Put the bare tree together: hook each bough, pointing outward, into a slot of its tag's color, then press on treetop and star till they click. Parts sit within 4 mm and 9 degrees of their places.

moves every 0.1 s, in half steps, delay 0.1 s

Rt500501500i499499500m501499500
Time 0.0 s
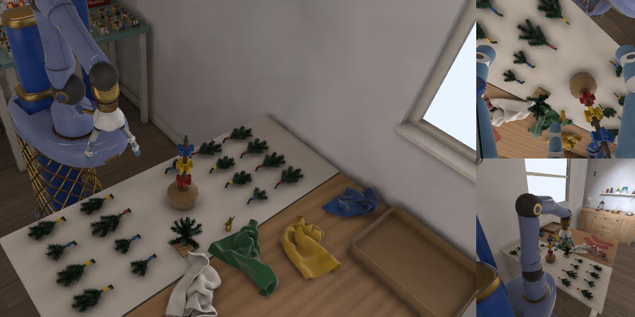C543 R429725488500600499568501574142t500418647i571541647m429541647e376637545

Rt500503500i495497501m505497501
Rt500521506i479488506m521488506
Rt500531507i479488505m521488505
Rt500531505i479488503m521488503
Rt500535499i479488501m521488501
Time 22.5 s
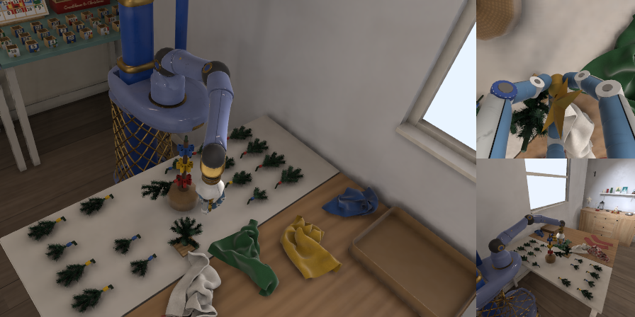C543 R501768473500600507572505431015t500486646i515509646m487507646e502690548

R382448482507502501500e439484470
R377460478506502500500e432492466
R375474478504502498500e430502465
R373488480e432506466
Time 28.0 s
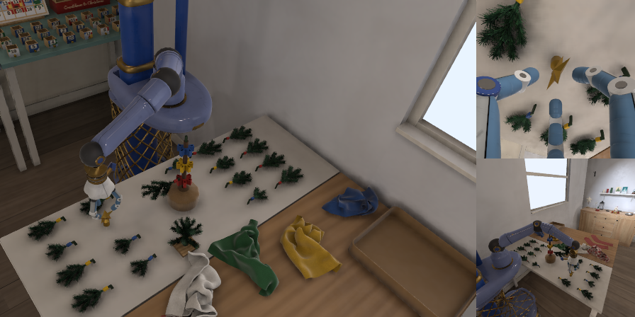C543 R421779472502600501571500430046t500469646i527515647m474515646e464690534

hold
hold
hold
Rt500504502i496498501m503498501
Rt500507500
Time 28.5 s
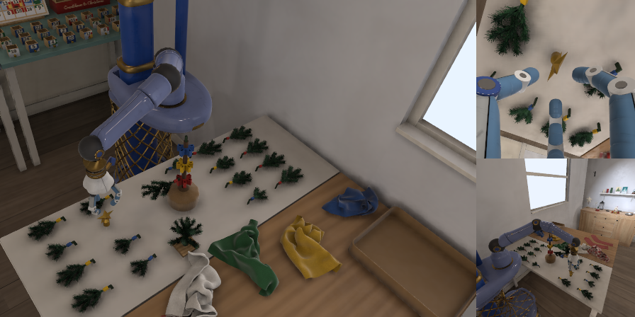C543 R421776472502600502571500430046t500469646i527515647m474515646e464690535

Rt500515494i496498501m504498501
Rt500515494i495497500m504498500
Rt500514493i494497499m505497500
Rt500513492i494497499m505497500
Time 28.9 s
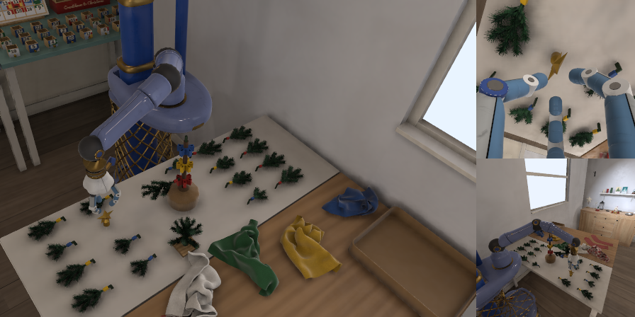C543 R421776472502600502571500430030t500483643i523513648m477513647e464690535

Rt500513491m505497499
Rt500511492
Rt500509494i499499500
Rt500508495
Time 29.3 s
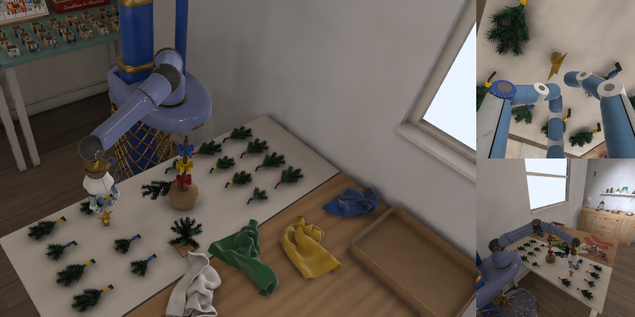C543 R421776472502600502571500430011t500499633i517510647m483510647e464690535

Rt500507496
Rt500507496
R502498504t500517485
R510494522500504500500t500517478
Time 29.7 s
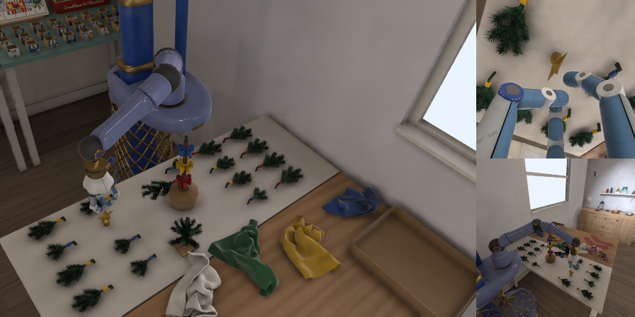C543 R421776472502600502571500430016t500509627i517510647m484510646e464690535

R522490545497510500500t500514482
R539484575495516503500t500506489e568436544
R552482599495522506500t500502492e585424564
R566486611494526508500e589426578
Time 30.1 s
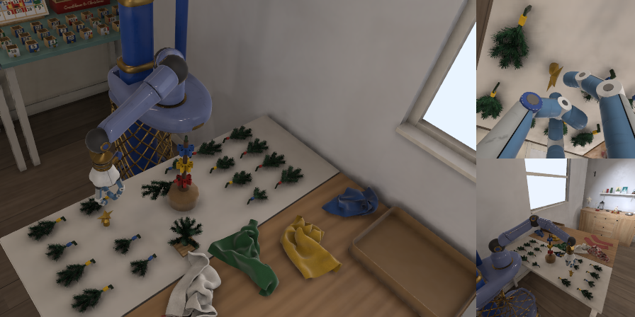C543 R425774480501600499567499425028t500527606i517510647m484509646e472681540

R577492610495530509500e590436586
R587496605495532512500e592450593
R592502599495534512500e592464596
R595506596494538513500e594480603
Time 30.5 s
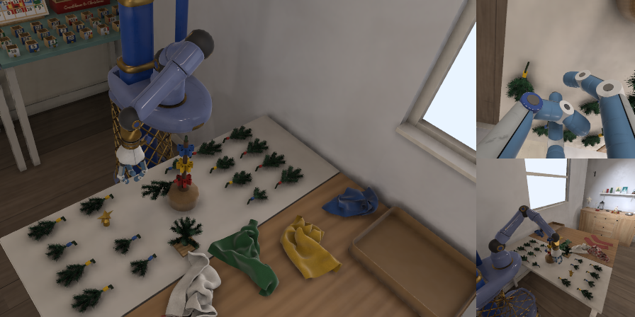C543 R441772503494600494550497413028t500528600i517510647m484509646e491667558

R596508591493538512500t500500501e594494608
R599510594491540511500t500501501e597508618
R596512591490542512500t500501502
R597514590488542511500
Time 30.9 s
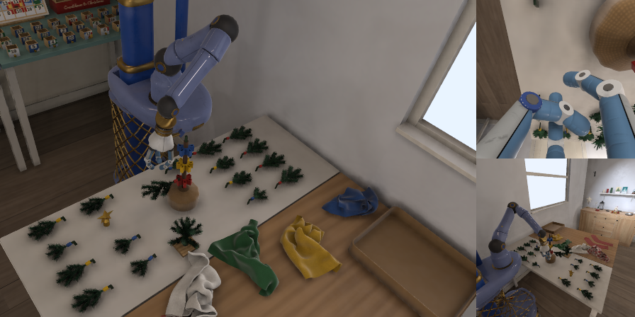C543 R463774525483598489520493402028t500528601i517510647m484509646e516665588

R596516591487542510500e578552652
R593516591484542507500e565568662
R592516593482542506500
R589518596481542504500
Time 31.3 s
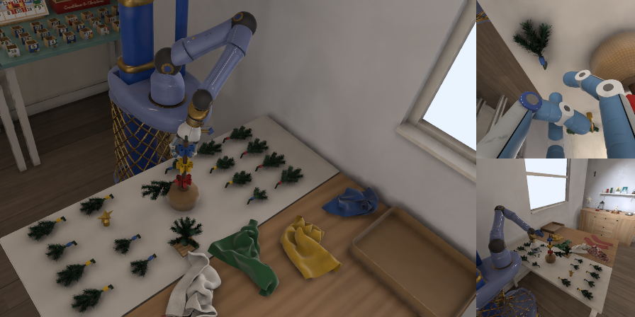C543 R484777544472595485491482402029t500529602i517510647m484509646e529678623

R586520599479540503500e493582672
R587520602476540501500e470584666
R585520601476540498500e452580650
R584522602474538497500e437576630
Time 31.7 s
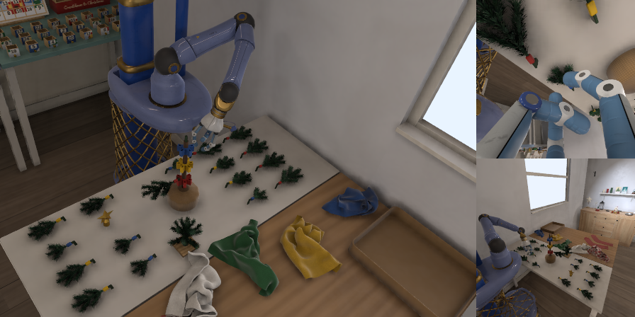C543 R502781565464591478463465414029t500528602i517510647m484509646e524696658

R583524604474538494500e431574609
R580522604474536494500e431570591
R573520596477534493500e442560566
R556518573483526496500
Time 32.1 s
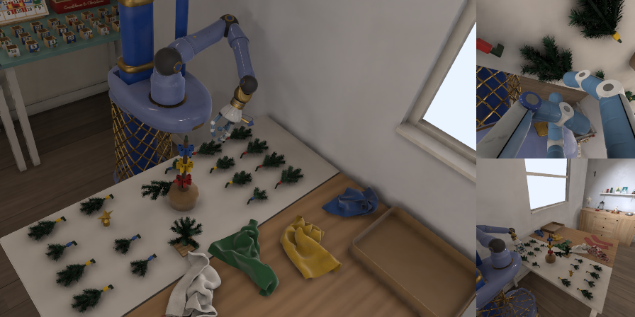C543 R517785584461587470444452433029t500529602i517510647m484509646e512708676

R537514549490518497500
R521506525495508496500
hold
hold
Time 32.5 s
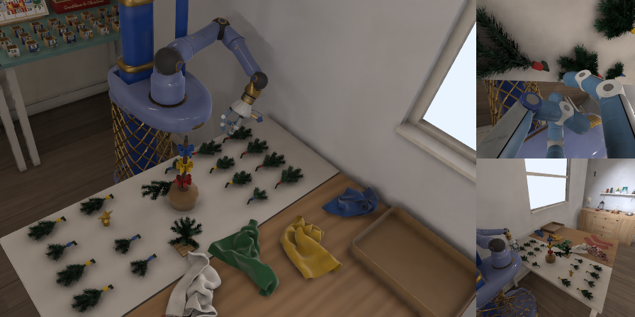C543 R525787596459585466434447447029t500529602i517510647m484509646e506715682

hold
hold
R505514504502502501500
R509528511
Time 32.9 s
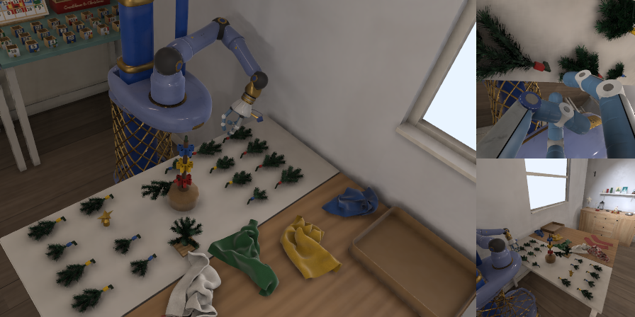C543 R526787596459585467434447447029t500529602i517510647m484509646e506714682

R510538513502502501500
R508540512500502500500
R503538505e506530500
R502532501
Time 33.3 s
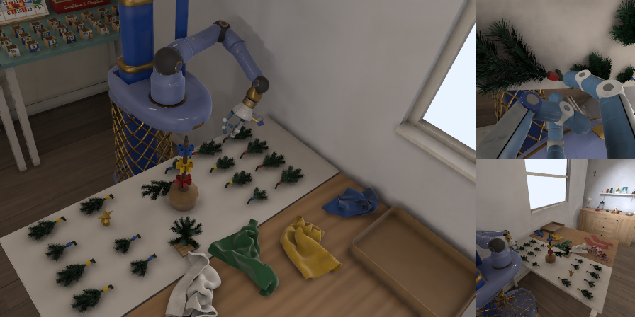C543 R527795598458585468434447448029t500529602i517510647m484509646e507718681

R500518500
R500506500
hold
hold
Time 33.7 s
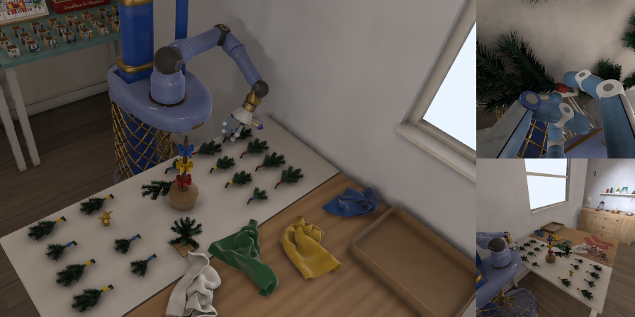C543 R528799598458585468433447448029t500529602i517510647m484509646e507721681

Ri492495500m509495501
Ri491495500
Ri492495499m508495499
Ri494497499m506497498
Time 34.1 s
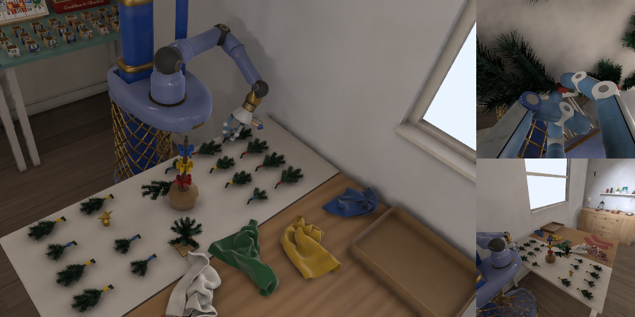C543 R528799598458585468433447448020t500529602i511506648m489506648e507721681

Ri490495497m509496496
Ri487494495m512495495
Ri485494494m514494494
Rt500500499i482494491m517494492
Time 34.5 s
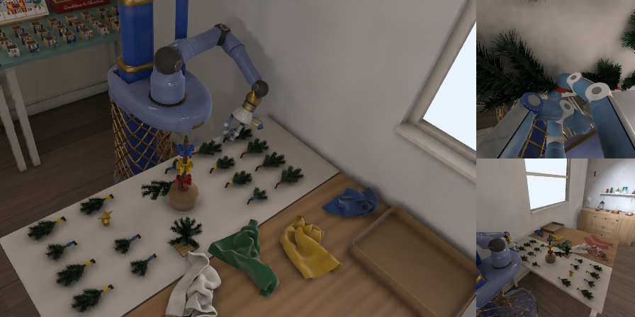C543 R528799598458585468433447448017t500529602i510504649m490504648e507721681

Ri480494489m519494490
Ri481496490m520495489
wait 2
R500502500e512472492
R498502499e525416474
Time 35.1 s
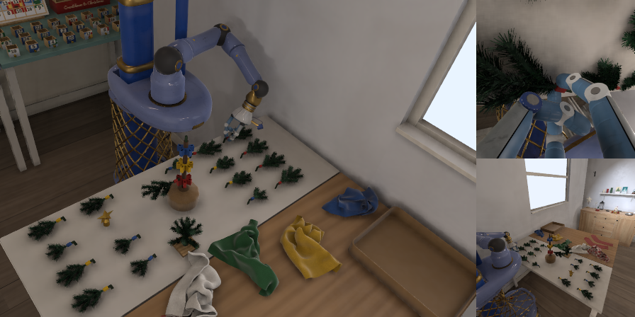C543 R527799598458585468433447448017t500529601i509504648m490504648e508720681

Re537372453
R499502502500500500500e536378442
Re534394432
Re532404422
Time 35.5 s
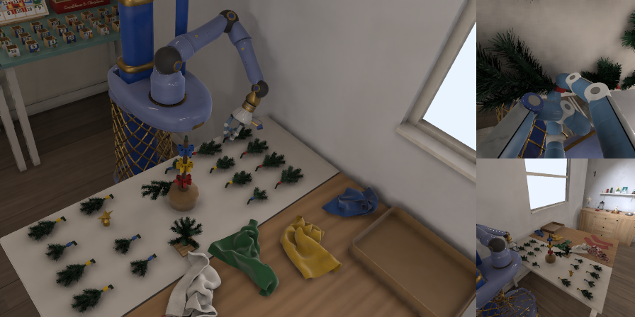C543 R527799598458585468433447448017t500529601i510503648m490503648e513701673

R499502502502500501500e529418420
Re526430417
Re523440414
R499502502e520450415
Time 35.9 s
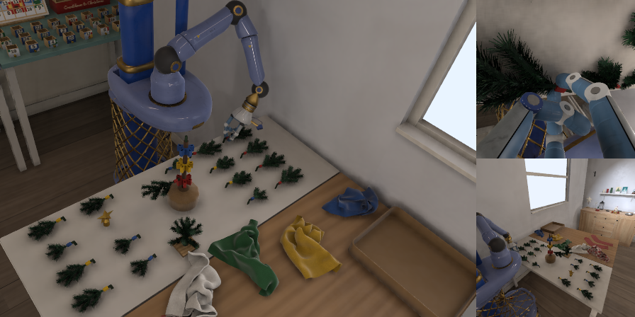C543 R527799598457585468433447448017t500529601i510503648m490503648e520680652

Re518458413
Re517466415
R500502503e512476429
Re508490460
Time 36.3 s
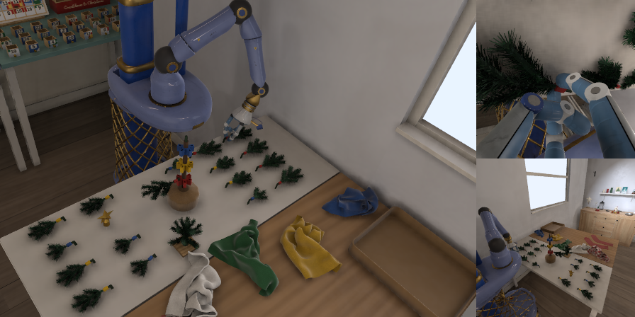C543 R528799598458585468433447448017t500528602i510503648m490503648e522674639

hold
hold
R500488500
R500470497503498500500
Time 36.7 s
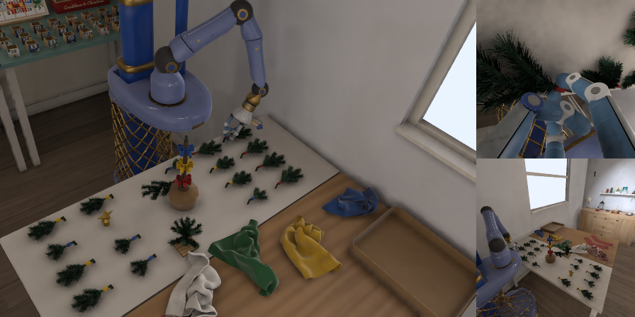C543 R528798599458585468433447448017t500529601i510503648m490503648e523672634

R493450486510492501500
R485434474519484503500
R470424451533468507500
R453418429548452509500
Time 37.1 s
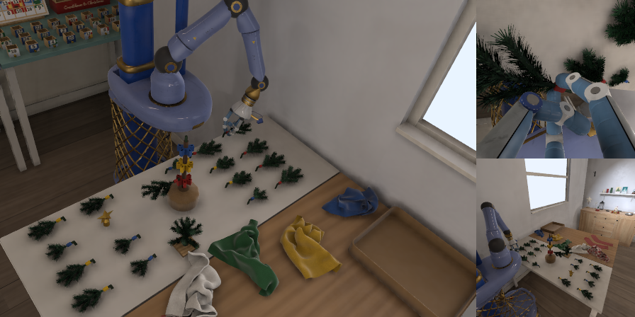C543 R526787595460587473439452437017t500529601i510503648m490503648e517663629

R440426413556442505500
R435438406557436498500
R428452403553430493500
R421464402547428487500
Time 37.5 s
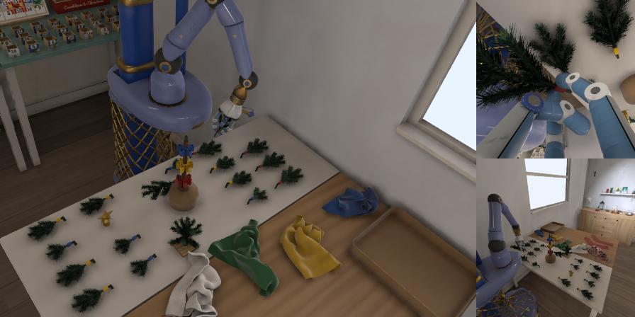C543 R513772577467594492475483405017t500529601i510503648m490503648e498647606

R415476402538426483500
R412486402532426477500
R412490402523430472500
R415488402516432469500
